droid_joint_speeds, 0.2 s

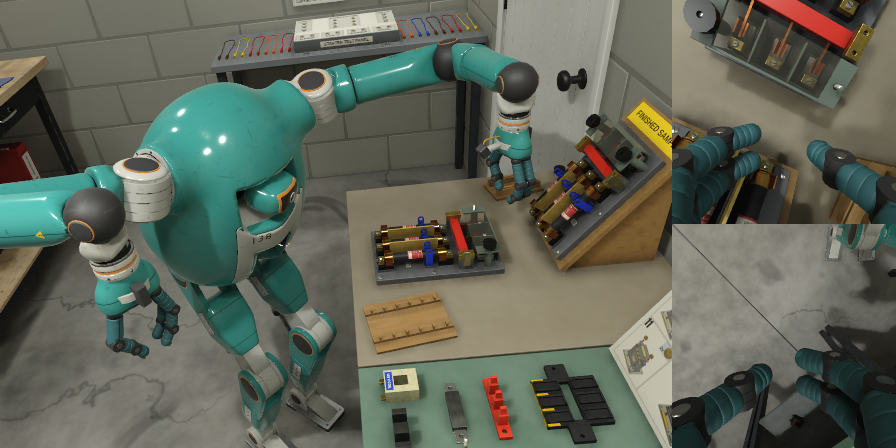R joints 105 121 -65 126 116 -95 -60, 330 -405 173, 0 0 -100, -5 100 0, 17, tips 0 -17 145, 12 16 146, -12 16 147. L joints 100 77 -60 92 97 -100 16, 536 311 122, 0 0 -100, -92 40 0, 34, tips 0 26 145, 12 -25 146, -12 -25 146. Torso joints 409. Base. Camera 965 -595 772, -59 56 -59, 74 66 -11

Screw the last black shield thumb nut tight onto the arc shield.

[0.00, 0.00, 0.00, 0.00, 0.00, 0.00, 0.00, 0.87, 0.000, 0.000, 0.000, 0.000, 0.000, 0.000, 0.000, 0.000, 0.000, -0.25, 0.54, 0.12, -0.12, 0.09, 0.02, -0.12, 0.73, 0.000, 0.000, 0.000, 0.000, 0.000, 0.000, 0.000, 0.000, 0.000, 0.000, 0.000, 0.000, 0.00]
